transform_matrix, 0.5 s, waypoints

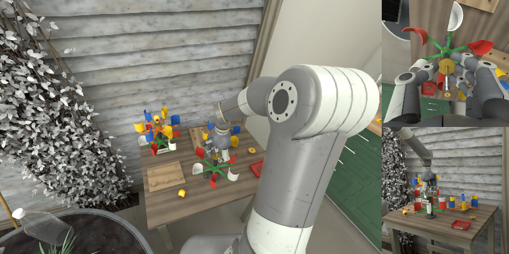R 517 -1 185, 0 0 -100, 91 41 0, 36, tips 0 -28 176, 30 21 177, 0 32 179, -30 18 176. Base. Camera 23 153 841, 74 -3 -68, -4 -100 0
matrix: -0.409 0.913 -0.003 0.517 0.913 0.409 -0.001 -0.001 0.000 -0.003 -1.000 0.185; gripper: 0.036; thumb: 0.000 -0.028 0.176; index: 0.030 0.021 0.177; middle: 0.000 0.032 0.179; ring: -0.030 0.018 0.176
base: 0.000 0.000 0.000

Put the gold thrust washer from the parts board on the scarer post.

matrix: -0.416 0.909 -0.001 0.517 0.909 0.416 -0.001 -0.001 -0.001 -0.001 -1.000 0.184; gripper: 0.038; thumb: 0.000 -0.029 0.176; index: 0.030 0.023 0.177; middle: 0.000 0.034 0.179; ring: -0.030 0.019 0.177
